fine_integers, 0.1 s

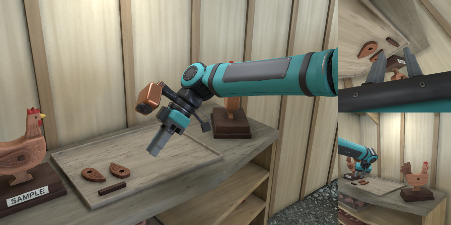R 380 337 104, -20 65 -73, -97 0 26, 34. Camera -454 515 565, 89 -24 -38, -26 -96 -1
37978,33699,10396,-17880,19693,9465,3385

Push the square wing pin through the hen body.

38520,37031,8971,-20290,17392,7900,3385
